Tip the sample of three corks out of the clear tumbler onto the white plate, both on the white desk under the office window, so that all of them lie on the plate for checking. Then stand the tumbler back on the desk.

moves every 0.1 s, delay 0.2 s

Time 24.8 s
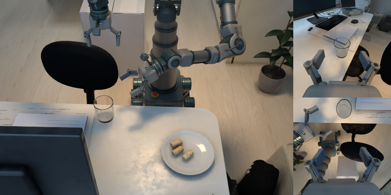C546 R459674483499600501400499499096e400630536 L476711466414531459457499590096e596704524

hold
hold
hold
hold
hold
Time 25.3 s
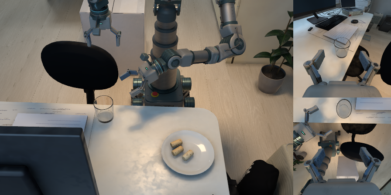C546 R459674483499600501400499499096e400630536 L476711467414531459457499590096e596704524

done
